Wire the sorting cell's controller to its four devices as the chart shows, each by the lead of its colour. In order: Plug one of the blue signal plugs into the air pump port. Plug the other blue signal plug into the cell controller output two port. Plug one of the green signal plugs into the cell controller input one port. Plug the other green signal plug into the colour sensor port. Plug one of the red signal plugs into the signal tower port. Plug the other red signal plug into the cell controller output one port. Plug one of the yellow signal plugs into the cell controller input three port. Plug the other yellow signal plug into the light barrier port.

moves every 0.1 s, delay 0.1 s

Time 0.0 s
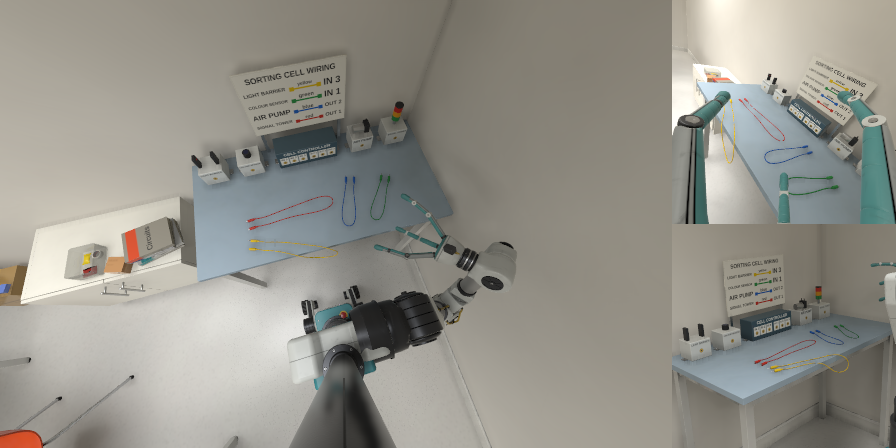C569 R540664312421524557561513578175t500404700i583548700m417548700e596733250

R499499499
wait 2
Re493501496
Re489500493
R499500498e485499491
R499500498e482498489
Re480497488
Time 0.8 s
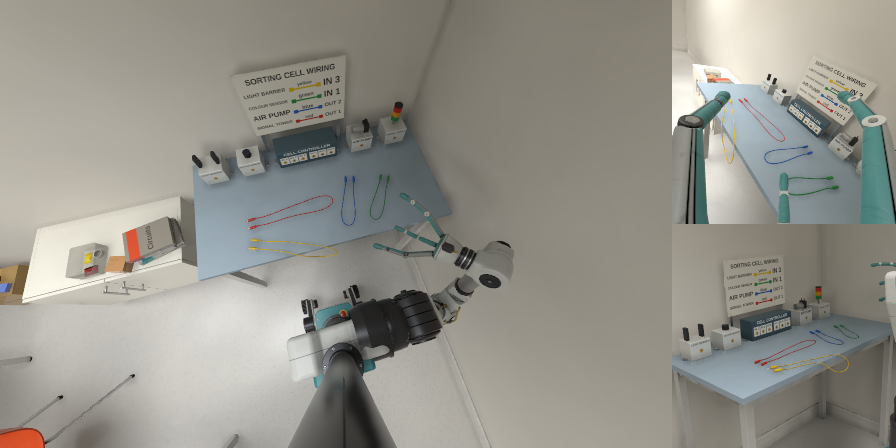C569 R540666314421524557561513578175t500404700i583548700m417548700e593734250

Re477495486
Re474493484
Re472491482
Re470489480
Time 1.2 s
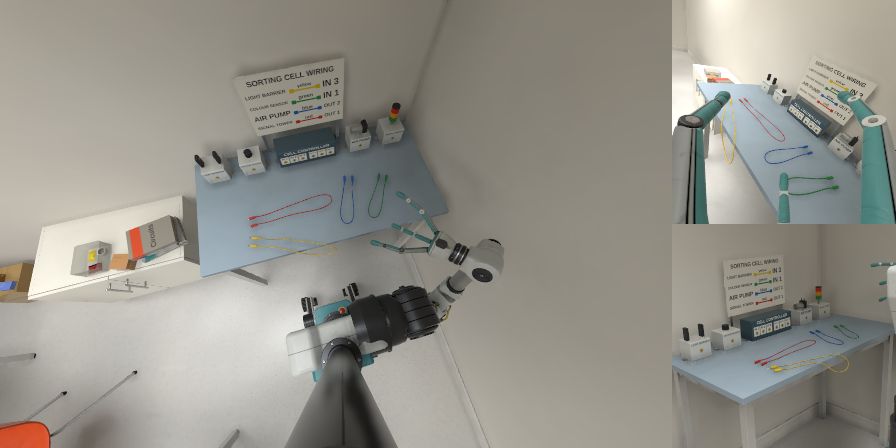C569 R538672319421524557561513579175t500404700i583548700m417548700e583738250

Re468487479
Re467485478
Re467483478
Re468481478
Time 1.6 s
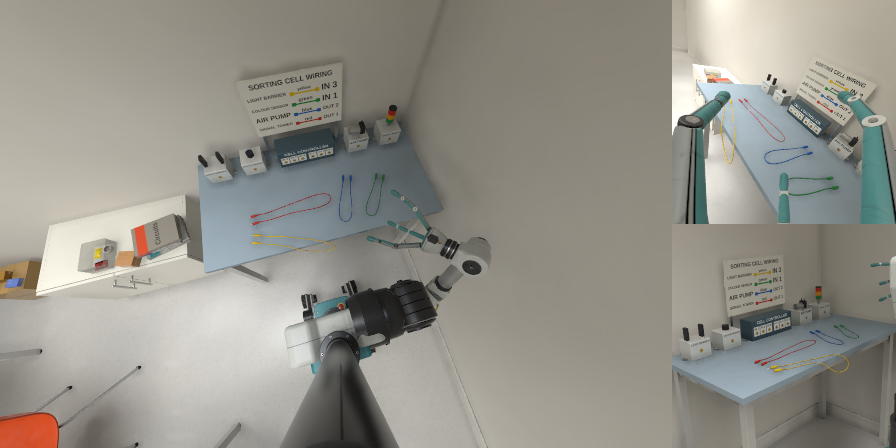C569 R537679324421524557561513579175t500404700i583548700m417548700e574743251

Re469479478
Re470477478
Re471476478
Re472475479
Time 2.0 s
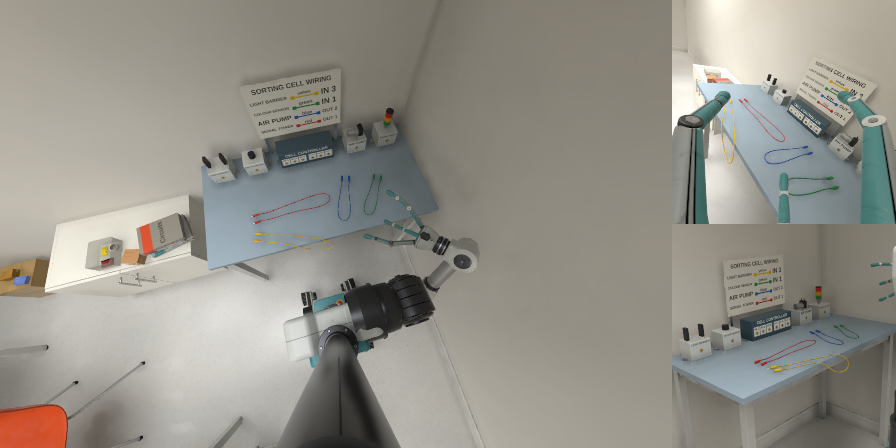C569 R536688329421524557560513579175t500404700i583548700m417548700e563746249

Re473474480
Re475472481
Re476471482
Re477470482
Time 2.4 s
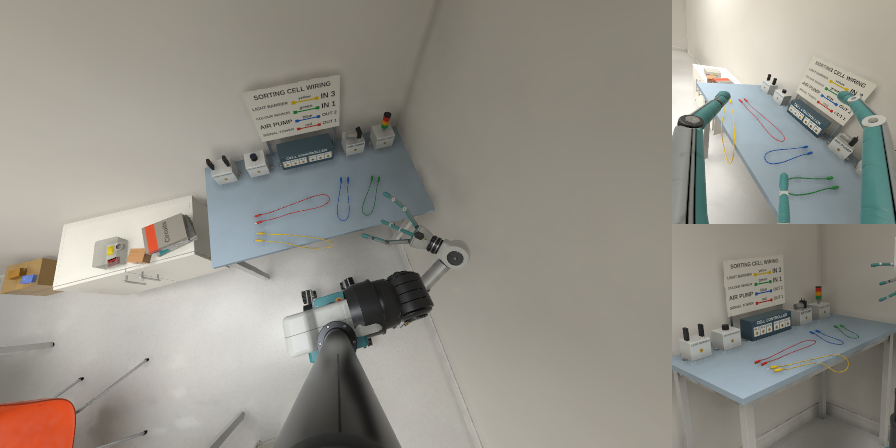C569 R535697333421524557561513578175t500404700i583548700m417548700e553747247

R499499499e478469483
Re479469484
Re482470486
R499499499e485473488
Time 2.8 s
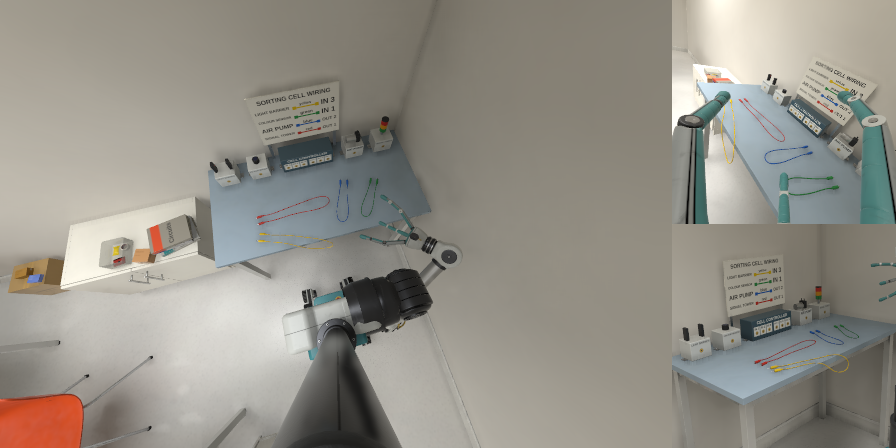C569 R534706335421524557561513579175t500404700i583548700m417548700e545747243

Re489477490
Re491480492
Re494484494
Re496487496
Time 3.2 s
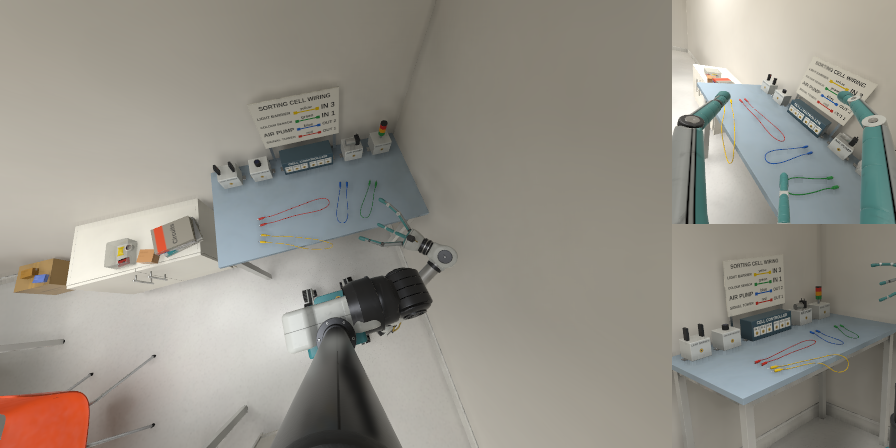C569 R534714336421524557561513578175t500404700i583548700m417548700e540747241

R499498499
Re499493498
hold
hold
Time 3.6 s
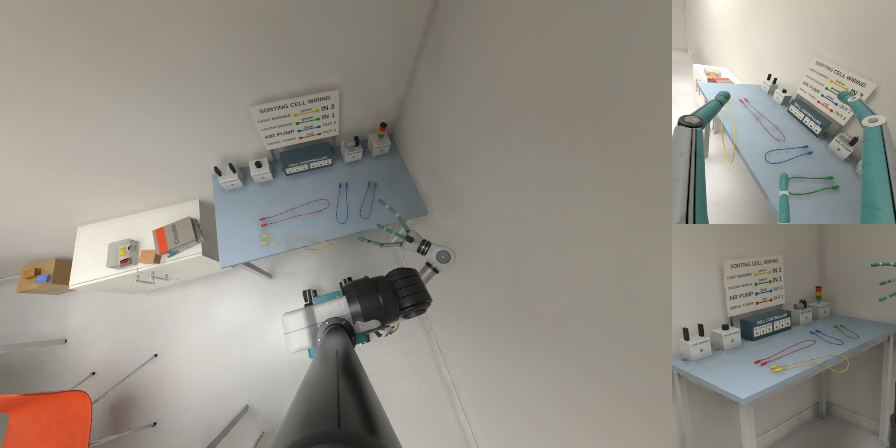C569 R534717336421524557561513578175t500404700i583548700m417548700e538746239

R499499500
hold
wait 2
B501501500
B507505500
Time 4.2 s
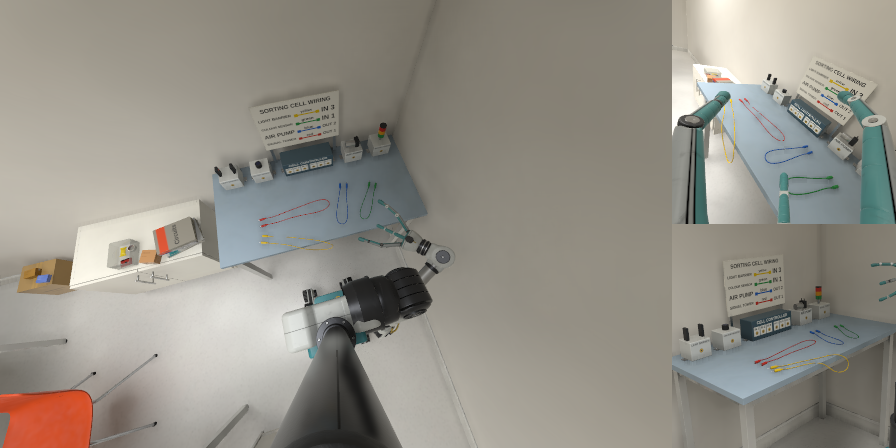C569 R534717336421524557561513578175t500404700i583548700m417548700e538746239

B517513500
B528523500
B538531500
B545536501
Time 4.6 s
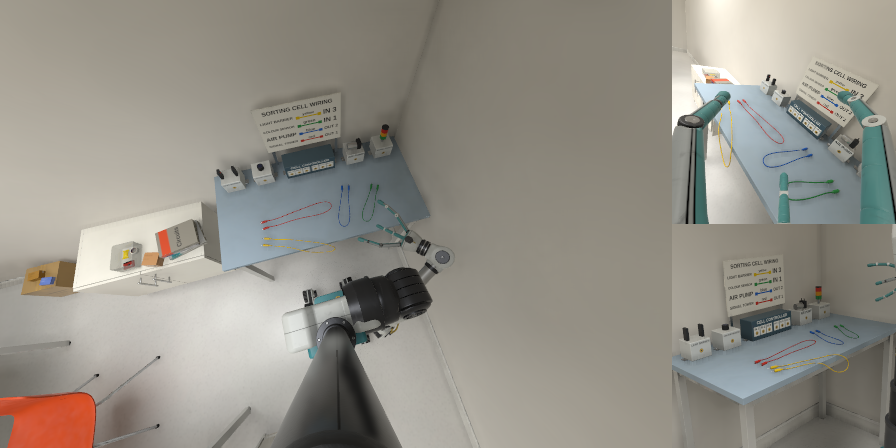C569 R532717336421524557561513578175t500404700i583548700m417548700e533746239

B549539501
B550539500
B548536500
B541531500
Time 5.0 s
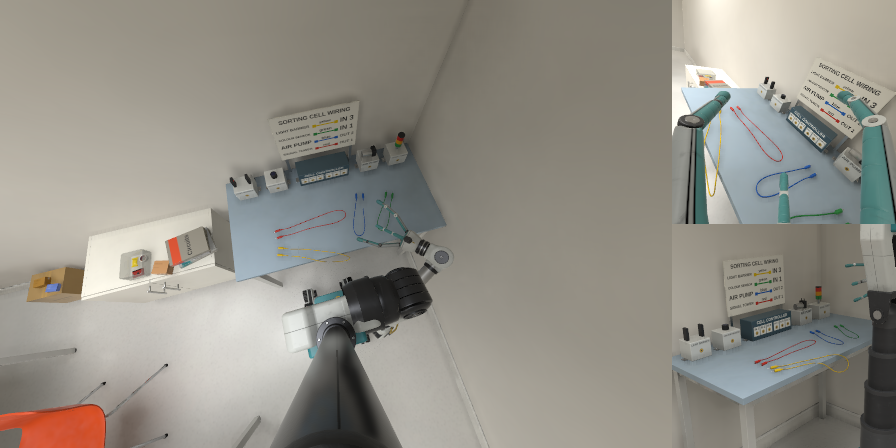C569 R533717335421524557561513578175t500404700i583548700m417548700e535746241

B532525501
B522517501
B511508500
hold
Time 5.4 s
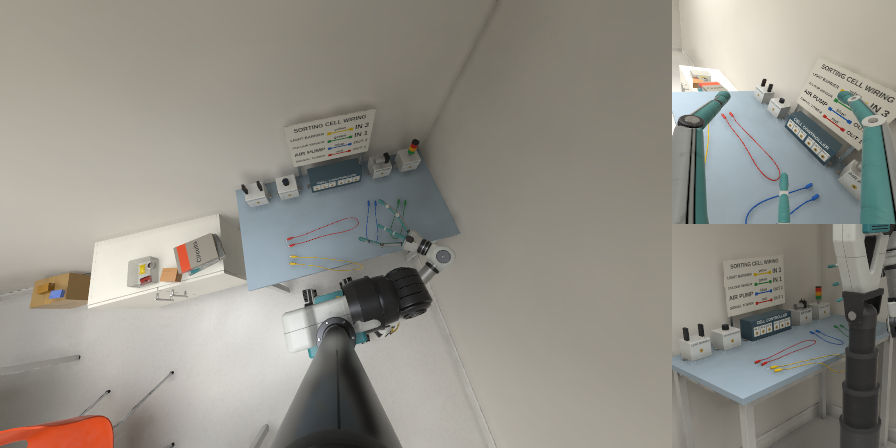C569 R536717336421524557561513578175t500404700i583548700m417548700e541746239

hold
hold
hold
hold
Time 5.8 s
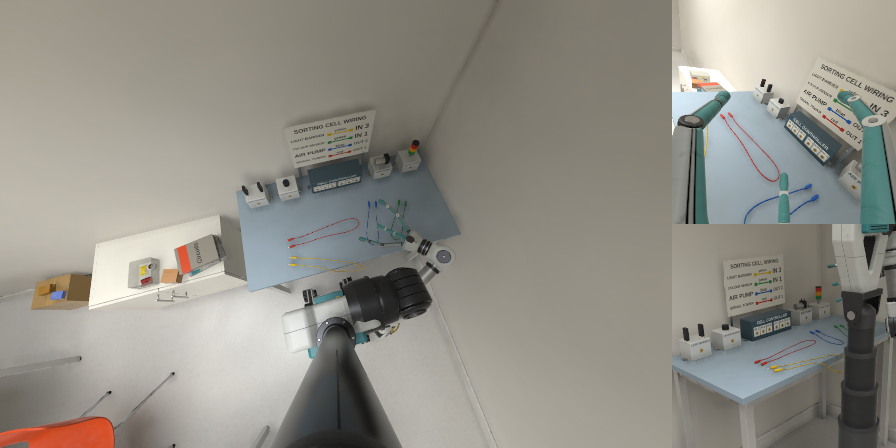C569 R535718336421524557561513578175t500404700i583548700m417548700e538746240

hold
hold
hold
hold
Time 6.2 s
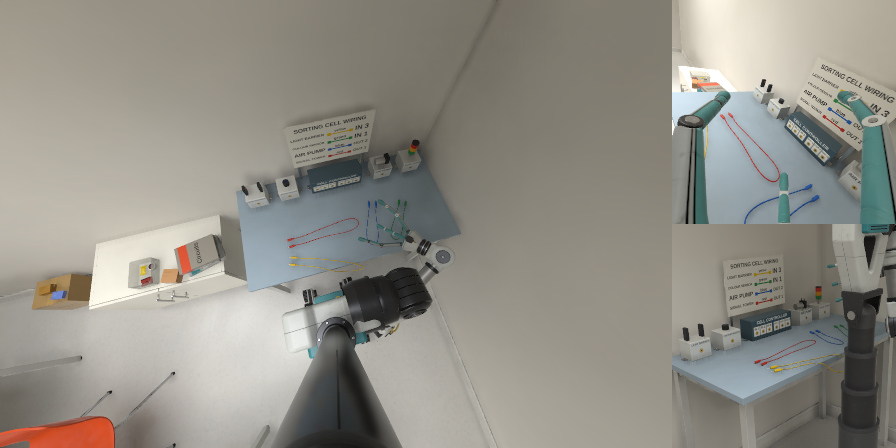C569 R534717336421524557561513578175t500404700i583548700m417548700e538746239

hold
Re508498494
Re522494479
Re537488465
Re547483457
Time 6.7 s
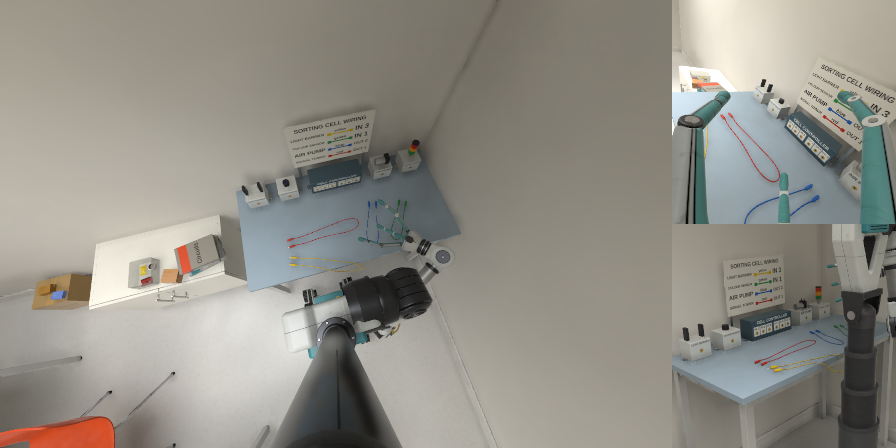C569 R534717336421524557561513578175t500404700i583548700m417548700e543745234

Re552478455
Re553474456
Re554470458
Re555466462
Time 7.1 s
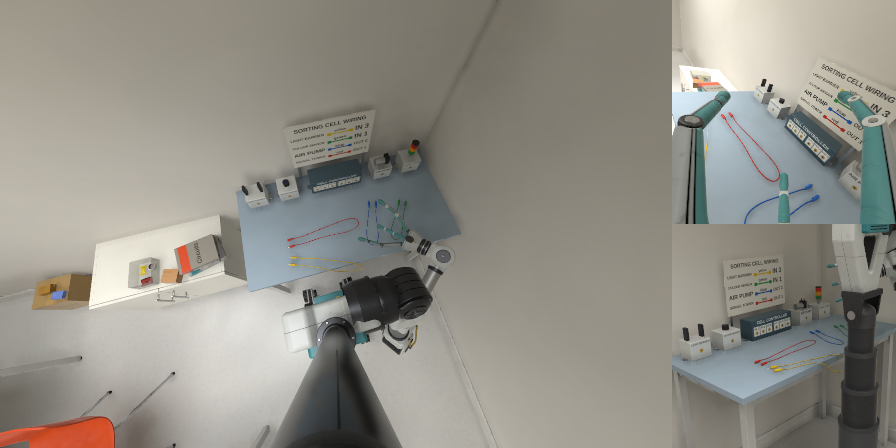C569 R534717336421524556560513579175t500404700i583548700m417548700e558738221

Re555463466
Re555460470
Re554458474
Re554455478
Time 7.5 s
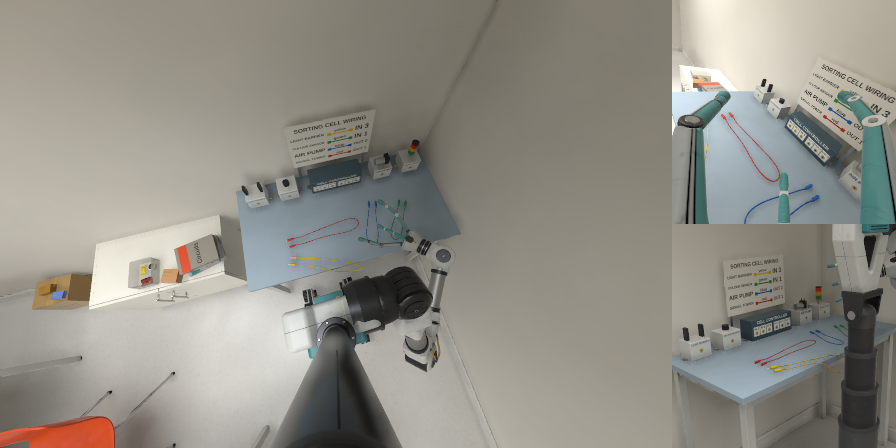C569 R534717336421524556560513579175t500404700i583548700m417548700e571729213

R498499500t500503500i498499500m502499500e548457484
R497495503501502502500t500508500i493496500m507496500e525477492
R496490506503503504500t500512500i490494500m510494500e499501500
R497486513504504509500t500511500i490494500m510494500e482518507
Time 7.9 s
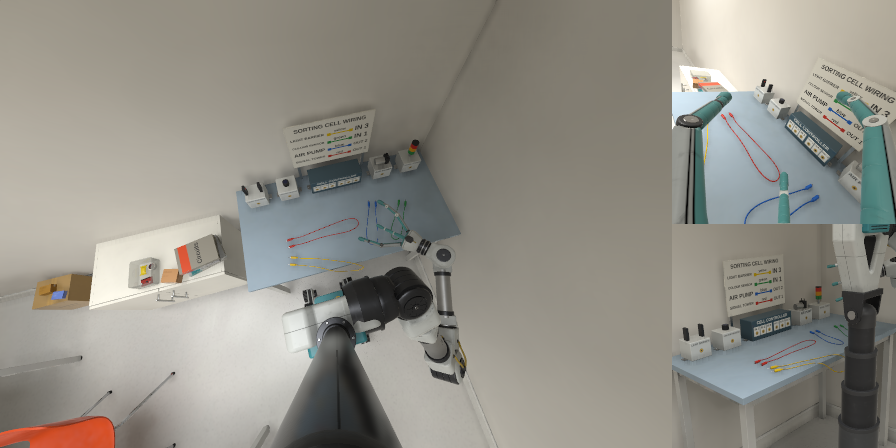C569 R534717336421524557560513579172t500408700i580546700m420546700e585717207

R500485519504506513500t500511500i490495500m510495500e476525511
R504488524502508517500t500511500i490495500m510495500e474526514
R508493527500509520500t500511500i491495500m509495500e472526514
R508500528498510522500t500511500i491494500m509494500e471524514
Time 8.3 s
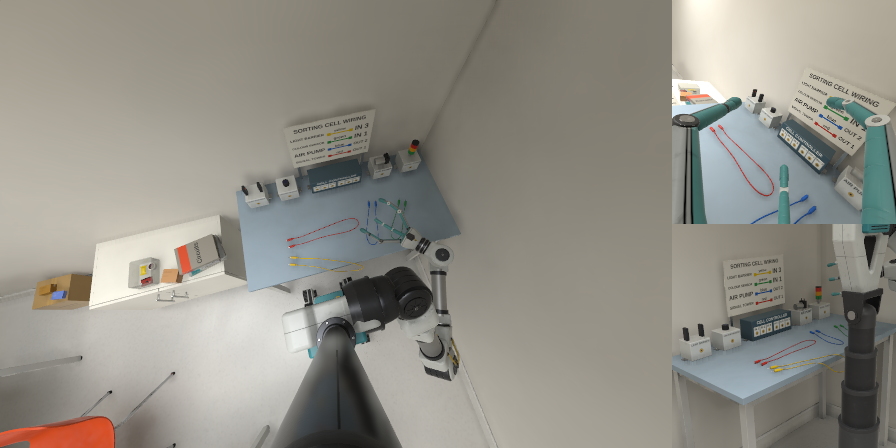C569 R534712341422513562563517576140t500424700i566539700m434539700e580722209

R508507528496510523500t500511500i491494500m509494500e470523513
R506514527493510523500t500511500i490494500m510494500e470521512
R505519526491509522500t500511500i490495500m510495500e472518511
R502523525490509522500t500511500i490494500m510494500e475514509
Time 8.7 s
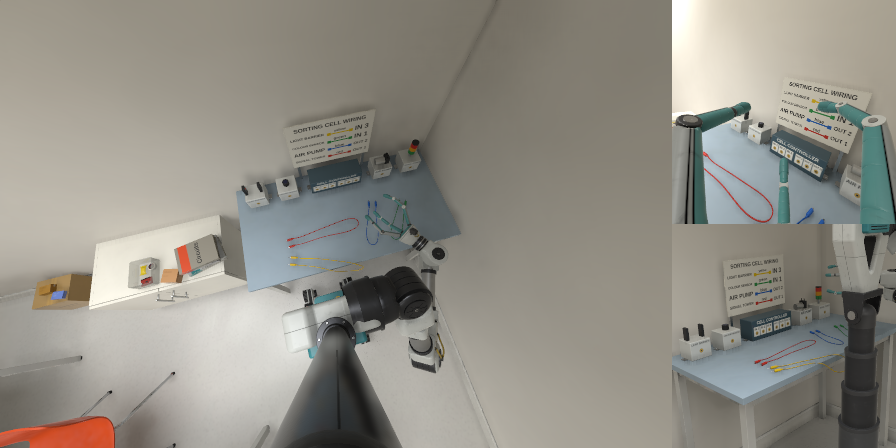C569 R537712350428497569564535569112t500438700i554531700m446531700e571730213

R501527524490509522500t500511500i490494500m510494500e470515510
R499531524490510521500t500512500i490494500m510494500e464515509
R499534524489511521500t500512500i490494500m510494500
R502537529488512519500t500512500i490494500m510494500
